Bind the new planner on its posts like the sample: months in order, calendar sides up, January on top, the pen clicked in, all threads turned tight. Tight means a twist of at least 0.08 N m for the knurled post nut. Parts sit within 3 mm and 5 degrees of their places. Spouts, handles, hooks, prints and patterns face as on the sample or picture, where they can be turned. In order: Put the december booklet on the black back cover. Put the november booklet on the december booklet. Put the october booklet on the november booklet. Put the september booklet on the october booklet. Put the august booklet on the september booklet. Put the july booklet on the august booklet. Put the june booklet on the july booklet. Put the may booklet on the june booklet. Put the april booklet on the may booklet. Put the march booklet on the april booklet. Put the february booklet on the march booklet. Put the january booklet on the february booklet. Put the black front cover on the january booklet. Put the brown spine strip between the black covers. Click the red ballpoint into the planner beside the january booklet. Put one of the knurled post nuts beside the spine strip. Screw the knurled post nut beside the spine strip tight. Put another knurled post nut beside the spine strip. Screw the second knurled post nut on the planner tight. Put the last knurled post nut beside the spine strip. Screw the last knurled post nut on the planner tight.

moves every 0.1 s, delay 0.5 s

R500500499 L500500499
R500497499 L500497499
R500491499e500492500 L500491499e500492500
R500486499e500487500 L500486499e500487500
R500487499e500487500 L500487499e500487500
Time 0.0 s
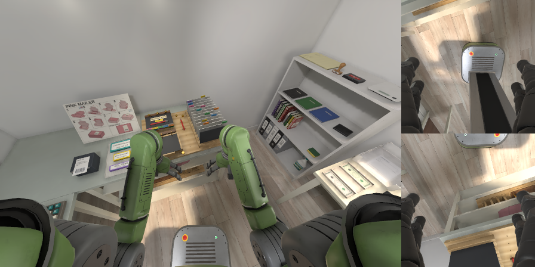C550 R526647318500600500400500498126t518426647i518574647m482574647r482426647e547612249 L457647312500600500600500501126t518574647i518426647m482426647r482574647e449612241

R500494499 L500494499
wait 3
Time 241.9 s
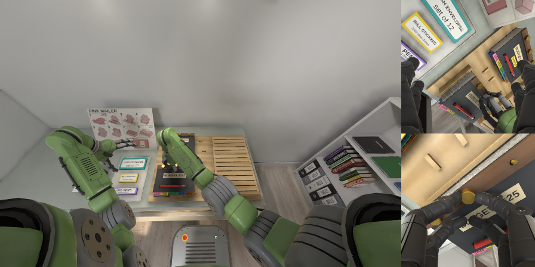C550 R459676335492599493566500425015t519485647i518516646m482507644r482491644e516617282 L402645336521593530553463576126t518574647i518426647m482426647r482574647e434619263

R504500504500559500500i500496499m500502501r500498501
R505499504500559501500t500505498i500498499m500503501r500497501
R506499503500559501500
R507499502499559500500
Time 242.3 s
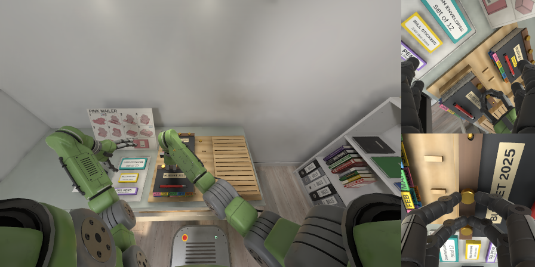C550 R458676338489599502486500401015t519485647i518516646m482506644r482492644e517621280 L402645336521593530553463576126t518574647i518426647m482426647r482574647e433620263

R507500500499559500500t500506498i500497499m500500499r500501500
R507499499500559500500t500509497i500494498m500497499r500503499
R507499497500559500500i500492497m500496498r500504498
R507498497500559500500m500496499
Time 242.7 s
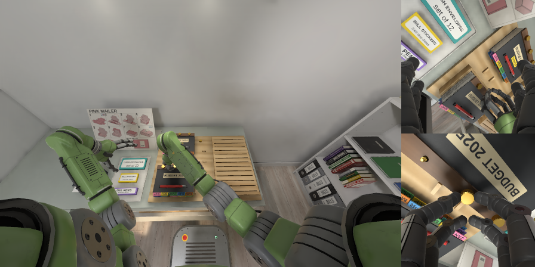C550 R459676341493599509423500436016t518484647i518516646m482508645r482490645e517623279 L402645336521593530553463576126t518574647i518426647m482426647r482574647e433620263

R506499496500559500500t500507497i500493498m500498499r500502499
R506499495500558500500t500505498i500495499m500499500r500501500
R505499494500552500500t500502499i500498499m500501500r500500501
R503499495500540500500t500499500i500500499r500499500
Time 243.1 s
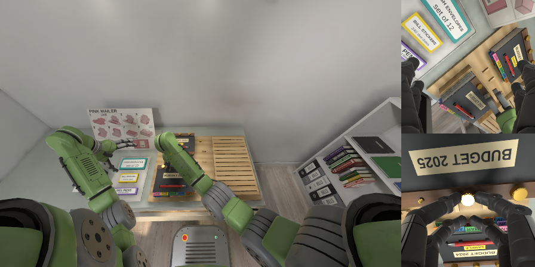C550 R463676341503599510404500527015t518485647i518516646m482507644r482491644e515624280 L402645336521593530553463576126t518574647i518426647m482426647r482574647e433620263

R501498499500509500500t500498500i500501500m500502500r500499500
R500498502501477500500t500497500i500502500m500502500r500498500
R499498504501455500500t500497500i500503500m500503500r500497500
R497498504500445500500t500494500i500506500m500508501r500493501
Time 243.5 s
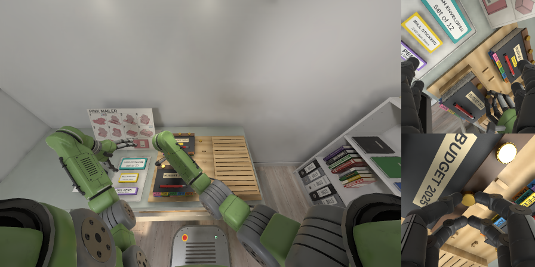C550 R465676339510599505454500589015t518486647i518517647m482506644r482492644e513624281 L402645336521593530553463576126t518574647i518426647m482426647r482574647e433620263

R496498503500441500500t500495500i500504500m500510502r500491501
R495499502500441500500t500497500m500510502r500491502
R494499501500441500500i500500501
R493499500501441500500i500499500m500504501r500496501e503495499 Le499501501
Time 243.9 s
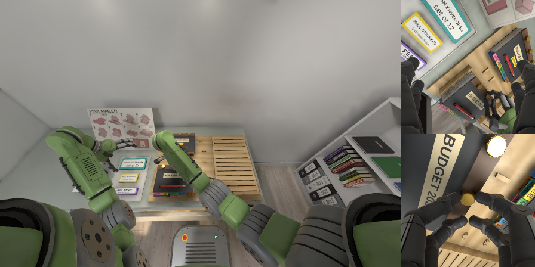C550 R465676340508599507438500579020t518482647i518518646m482509644r482490644e513624281 L402645336521593530553463576126t518574647i518426647m482426647r482574647e434620263

R493500497501441500500
R494499496500441500500m500502501
R495500494500442500500
R496499494500441500500m500501500
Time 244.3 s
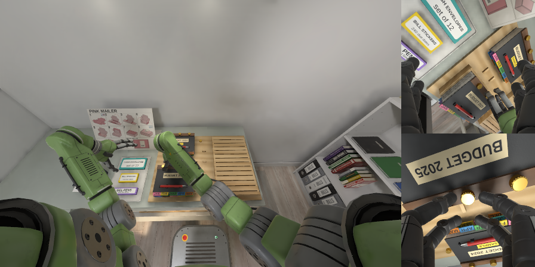C550 R463676342502599511401500516028t518478647i518522646m482518646r482482646e515624280 L402645336521593530553463576126t518574647i518426647m482426647r482574647e433620263

R498499492500441500500
R498498492501441500500
R500499491501442500500
R502499491500441500500
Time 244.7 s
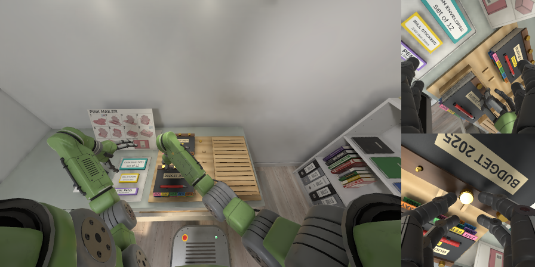C550 R459677341492599508431500428028t518478647i518521646m482521647r482479646e516623280 L402646336521593531553463576126t518574647i518426647m482426647r482574647e433621263

R504499492500441500500
R505499492500441500500
R506500493500441500500
R507499494500441500500
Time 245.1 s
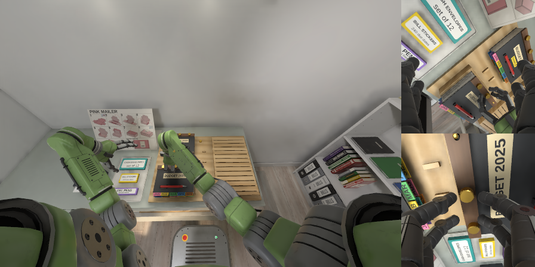C550 R458677337489599499509500400028t518478647i518521646m482521647r482479646e516621280 L402646336521593530553463576126t518574647i518426647m482426647r482574647e433621263

R508499496501441500500
R509499498501441500500
R510499499500441500500
R509499501500441500500
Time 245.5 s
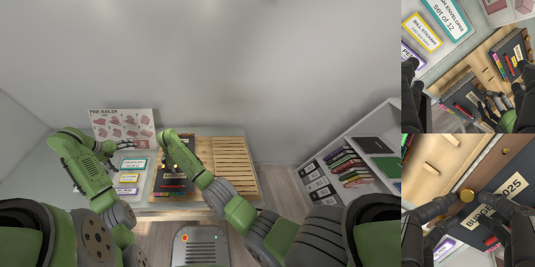C550 R459677334493599491581500441028t518478647i518521646m482521647r482479646e515617282 L402646336521593530553463576126t518574647i518426647m482426647r482574647e433621263

R508500503500441500500
R507500504500442500500t500504499i500498500m500497500r500502500
R506501505501449500500t500506499i500496500m500495500r500504500
R504502504501458500500i500496500r500504500
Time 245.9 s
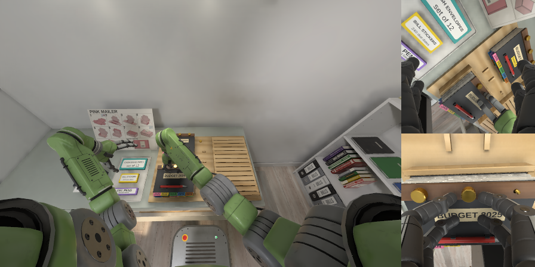C550 R463677333502599490597500523028t518478647i518521646m482521647r482479646e514613283 L402646336521593530553463576126t518574647i518426647m482426647r482574647e433621263

R503501502500475500500t500505500i500496500m500495500r500504500
R502499500500491500500i500496500r500504500
Rt500501500i500496499m500497499r500503499
Rt500504498i500492497m500493497r500507497
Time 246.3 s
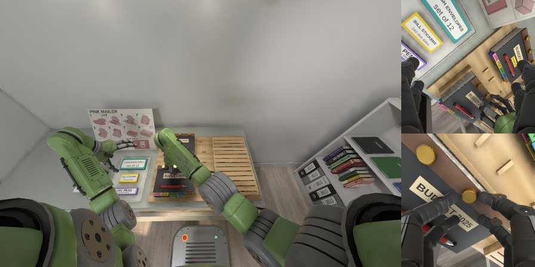C550 R466677336509599495551500586023t518481647i518520646m482519647r482480646e513609283 L402646336521593530553463576126t518574647i518426647m482426647r482574647e433621263

R501500498500503500500t500508496i500487495m500489495r500511495
R500500496500517500500i500488495
R498499494500534500500t500508497i500487495m500492497r500507498
R497499493500548500500m500496499
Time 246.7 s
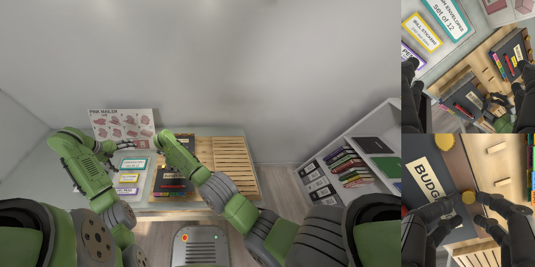C550 R466677336510599497530500595017t518484647i518518647m482515647r482484646e513608282 L402646336521593530553463576126t518574647i518426647m482426647r482574647e433621263

R495499493500556501500
R494499495500560501500
R493499496500560500500
R492499498500560500500
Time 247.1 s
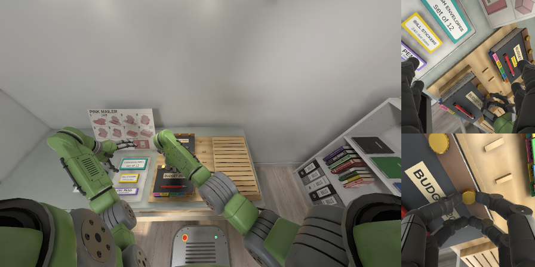C550 R466678335509599495552500585015t518486645i518517646m482506643r482493643e513609282 L402646336521593530553463576126t518574647i518426647m482426647r482574647e433621263

R492499499500561501500
R493499501500561501500
R494499502500561501500
R495499504500561500500
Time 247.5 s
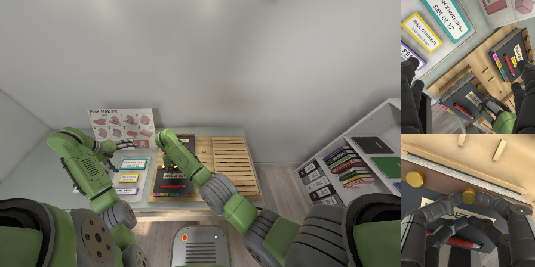C550 R463678334503599490596500529015t518486646i518516646m482506643r482493643e514613283 L402646336521593530553463576126t518574647i518426647m482426647r482574647e433621263

R496499505499561500500
R497499506500561501500
R499499507500561501500
R501499507500561500500
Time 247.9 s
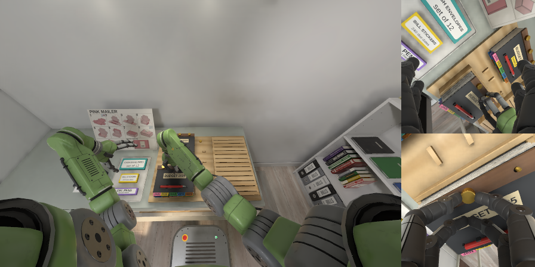C550 R459678334493599492577501436014t518485646i518516646m482506643r482493643e515619282 L402646336521593530553463576126t518574647i518426647m482426647r482574647e433621263

R503499507500561500500
R505499506500561500500i500490497
R506499505500561500500
R507499503500561500500
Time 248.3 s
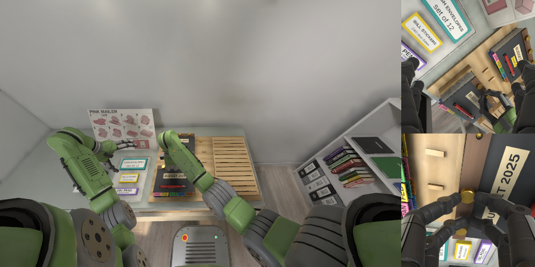C550 R457677338488599500499500400014t518484646i518515646m482506643r482493643e516623280 L402646336521593530553463576126t518574647i518426647m482426647r482574647e433621263

R509499501500560500500
R509499500500561500500
R509499498500561500500t501510496
R509499496500561500500
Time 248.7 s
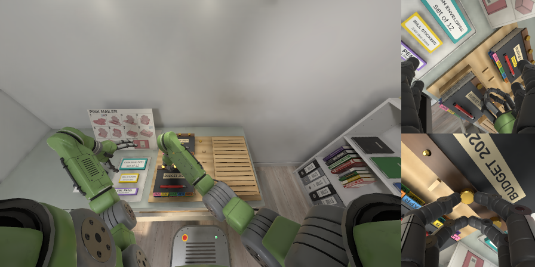C550 R459677341493599509422500437015t518484646i518515646m482506643r482493643e516625280 L402646336521593530553463576126t518574647i518426647m482426647r482574647e433621263

R508499495500561500500
R507499493500561500500
R506499492500560500500t500507497i500491497m500497499r500503499
R504499492500554500500t500502499i500497499m500499500r500501500
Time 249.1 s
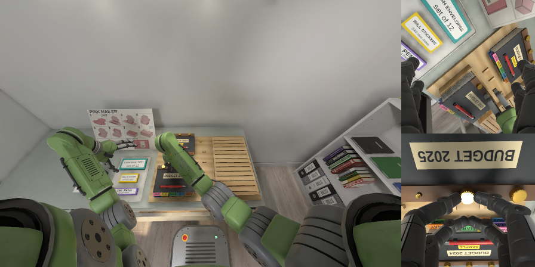C550 R463678342502599511402500520015t518484646i518515646m482506643r482493643e515626280 L402646336521593530553463576126t518574647i518426647m482426647r482574647e433621263

R503499493500541500500t500499500i500500499m500501500r500499500
R501498498500508500500t500498500i500501500m500501500
R500497502500476500500t500498500i500501500m500502500r500498500
R499497505500454500500t500497500i500502500m500503500r500497500
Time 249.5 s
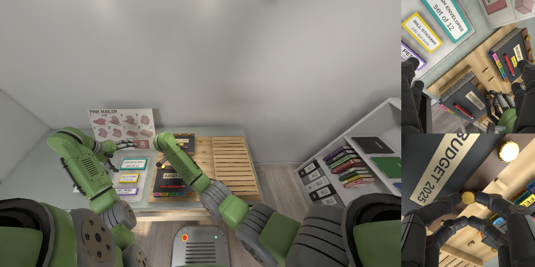C550 R466678340509599506453500588015t518485646i518516646m482506643r482493643e513625281 L402646336521593530553463576126t518574647i518426647m482426647r482574647e433621263

R497498505500443500500t500496500i500504500m500507501r500493501
R495498505500439500500i500504500m500510502r500491502
R494499504500439500500i500502500m500510502r500491502
R493499503501440500500i500501500r500493502
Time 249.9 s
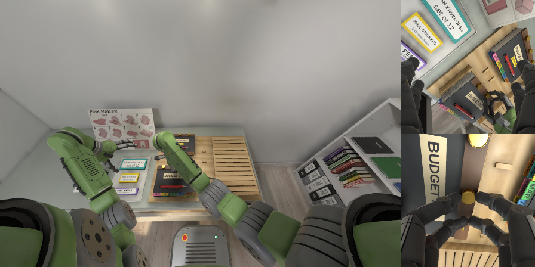C550 R466677339510599504469500595019t518483646i518518647m482508643r482492643e513625282 L402646336521593530553463576126t518574647i518426647m482426647r482574647e434621263

R493500500501440500500m500505501r500495501
R493499498500440500500m500503501r500497501
R493499496500439500500
R494499495500440500500
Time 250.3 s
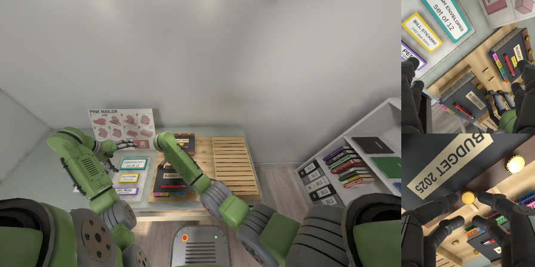C550 R464677342504599510408500539026t518479646i518521647m482516645r482484645e514625281 L402646336521593530553463576126t518574647i518426647m482426647r482574647e433621263

R495499494501439500500
R496499492500439500500
R497499491500439500500
R500499491500440500500
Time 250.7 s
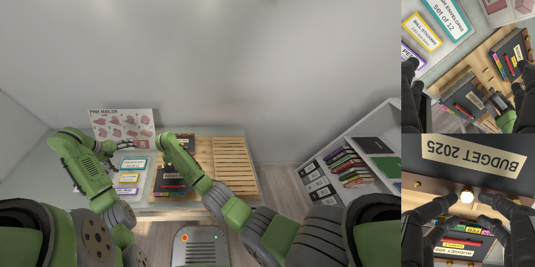C550 R460677342495599510411500454026t518479646i518521647m482521646r482479646e516625280 L402646336521593530553463576126t518574647i518426647m482426647r482574647e433621263

R502499491501439500500
R503499491501440500500
R505499491500439500500
R507499492500439500500
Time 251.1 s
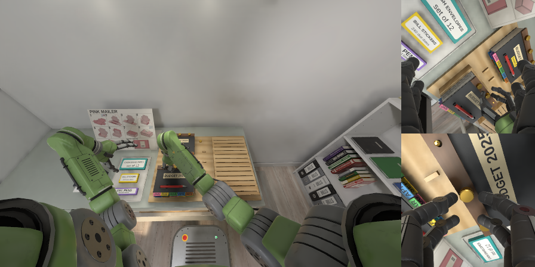C550 R457677339489599502478500402026t518479646i518521647m482521646r482479646e516624281 L402646336521593530553463576126t518574647i518426647m482426647r482574647e433621263

R508499494500439500500
R508500496500439500500
R509499497500439500500
R509499499501440500500
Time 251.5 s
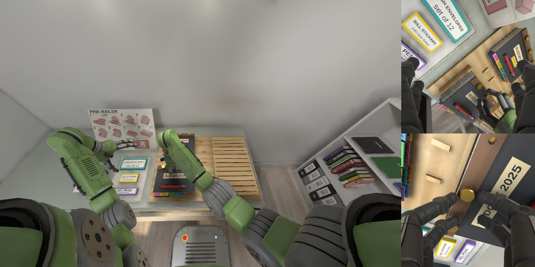C550 R458677335491599494561500421026t518479646i518521647m482521646r482479646e516621282 L402646336521593530553463576126t518574647i518426647m482426647r482574647e433621263

R509499501501439500500
R509500503500439500500
R508501504500441500500t500502500i500497500m500498500r500502500
R506502505500447500500t500504500i500495500m500496500r500504500
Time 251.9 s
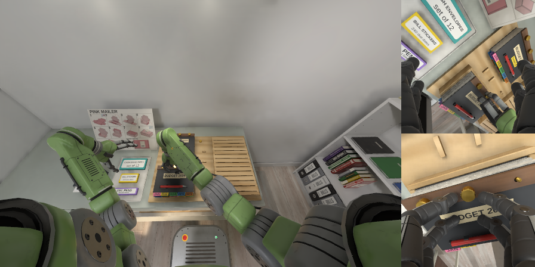C550 R462677333499599489600500497026t518479646i518521647m482521646r482479646e514616283 L402646336521593530553463576126t518574647i518426647m482426647r482574647e433621263

R505502504501456500500i500495500
R503501502501474500500t500504500i500495500m500496500r500504500
R501500500500490500500t500504500i500499500m500496500r500504500
Rt500502499i500495498m500496499r500504499
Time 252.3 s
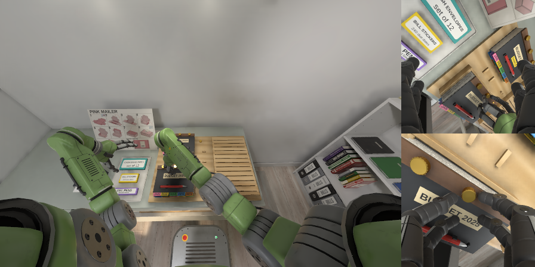C550 R465677335508599493567500575026t518479646i518521647m482521646r482479646e513612283 L402646336521593530553463576126t518574647i518426647m482426647r482574647e433621263

Rt500504498i500490496m500492497r500508497
R501499498500503500500t500506497i500486494m500490495r500510495
R500499496500517500500
R498499494500534500500t500507498i500486495m500494498r500506498
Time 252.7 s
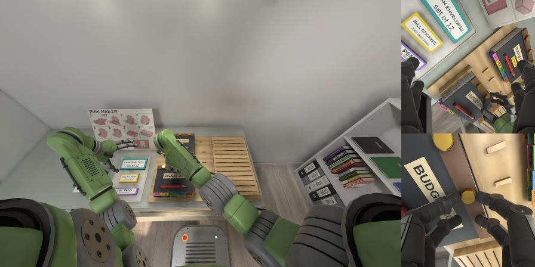C550 R466678336510599497530500595018t518484646i518517647m482517646r482483646e513611282 L402646336521593530553463576126t518574647i518426647m482426647r482574647e433621263

R496499493500548500500
R495499493500557500500
R494499494500560501500
R493499496500560501500
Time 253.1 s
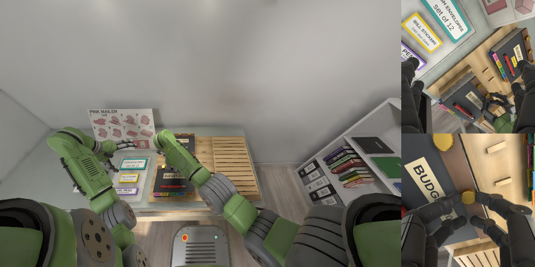C550 R466678336510599496539500592015t518485645i518516646m482507642r482493642e513611282 L402646336521593530553463576126t518574647i518426647m482426647r482574647e433621263

R493499497500560500500
R492499499500561500500
R492499501500561500500
R494499503500561500500
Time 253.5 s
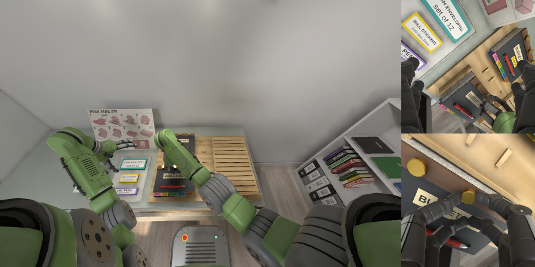C550 R464678334504599490592500539015t518485646i518516646m482507643r482493643e513615283 L402646336521593530553463576126t518574647i518426647m482426647r482574647e433621263

R495499504500561501500
R496499505500561501500t500508497
R498499506500561500500
R499499507500561500500t500509496i500489496
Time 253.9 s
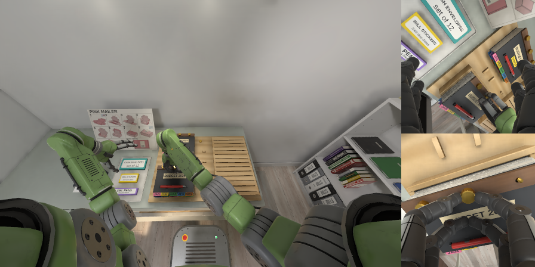C550 R460678334495599490589500454015t518485646i518516646m482507643r482493643e515619282 L402646336521593530553463576126t518574647i518426647m482426647r482574647e433621263

R501499507500560500500
R503499507500561500500
R505499506500561500500
R506499505500561501500
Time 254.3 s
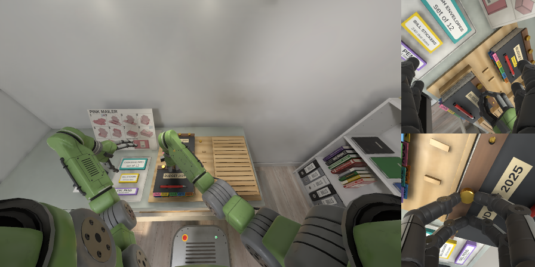C550 R458678336489599497531500405015t518484646i518515646m482507643r482493643e516623281 L402646336521593530553463576126t518574647i518426647m482426647r482574647e433621263

R508499503500561501500
R509499502500561500500
R509499500500561500500
R509499498500561500500
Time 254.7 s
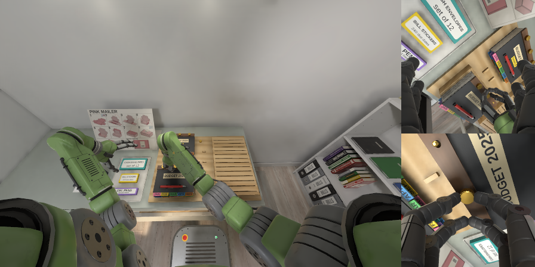C550 R458678340492599507438500422015t518484646i518515646m482507643r482493643e516626280 L402646336521593530553463576126t518574647i518426647m482426647r482574647e433621263

R509499496500561500500
R509499495499561500500
R507499493499561500500
R506499492500560500500t500507498i500491497m500498499r500502499
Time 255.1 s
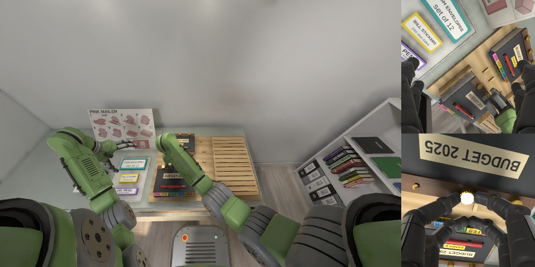C550 R462678342499599511400500498015t518484646i518515646m482507643r482493643e515627280 L402646336521593530553463576126t518574647i518426647m482426647r482574647e433621263

R504498492500553500500t500502499i500497499m500499500r500501500
R503498493500541500500t500499500i500501500m500501500r500499500
R501498497500511500500t500498500
R500497501500479500500t500498500i500501500m500502500r500498500
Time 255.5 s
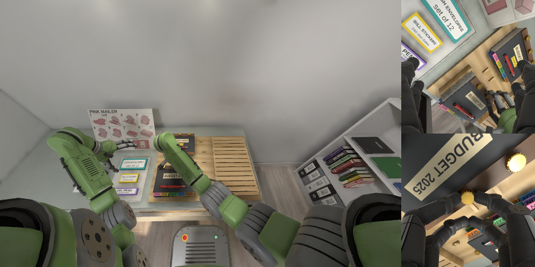C550 R465678341507599508427500568015t518484646i518515646m482507643r482493643e514626280 L402646336521593530553463576126t518574647i518426647m482426647r482574647e433621263

R499496504500457500500t500497500i500501499m500503500r500497500
R498497506500448500500t500497500i500503499m500504500r500496500
R497498505500444500500t500499500
R496499504500444500500t500499500i500503500m500507502r500492502
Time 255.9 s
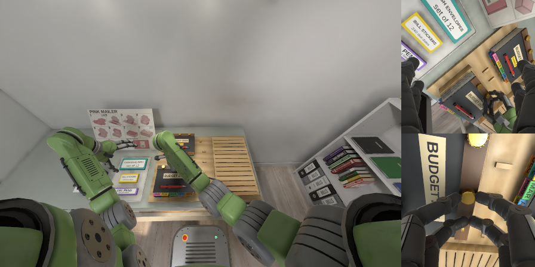C550 R466678338511599502485500599018t518484646i518517647m482507643r482493643e513626282 L402646336521593530553463576126t518574647i518426647m482426647r482574647e433621263

R494499503500444500500m500508503r500492503
R493499501501444500500t501498501m500508503r500492503
R493499499501445500500m500506502r500495502
R493499497500445500500r500497501
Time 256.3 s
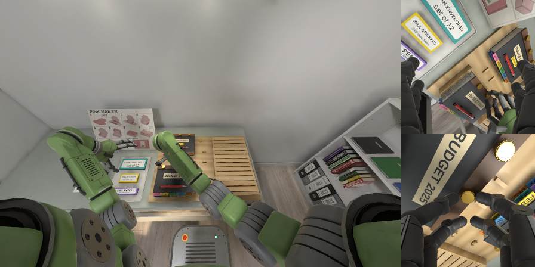C550 R465677341507599508423500564023t518480646i518519646m482511643r482489643e514626281 L402646336521593530553463576126t518574647i518426647m482426647r482574647e433621263

R494499496500444500500
R494499495500444500500r500498500
R495500494500444500500m500501500
R497499493500445500500r500499500
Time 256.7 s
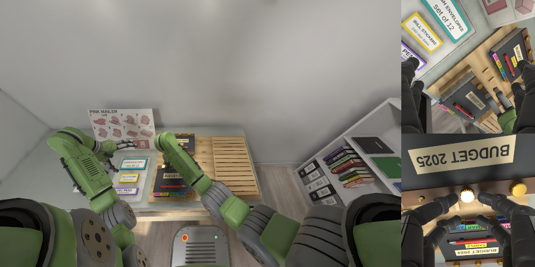C550 R461677342499599511401500489026t518479647i518521646m482519646r482481646e515626280 L402646336521593530553463576126t518574647i518426647m482426647r482574647e433621263

R499499492500444500500
R500499491501444500500
R501499491500444500500
R502499491500444500500
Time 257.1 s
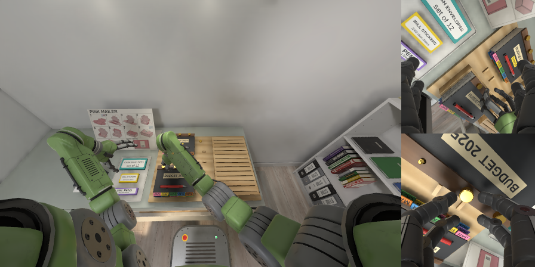C550 R458677341492599507432500427027t519478647i518521646m482521646r482479647e516626280 L402646336521593530553463576126t518574647i518426647m482426647r482574647e433621263

R504500492500444500500
R506502492500446500500t500504500i500498501m500497500r500503500e498489503 Le499501501
R506502494500451500500t500506500i500496501m500495500r500505500
R505502496501462500500
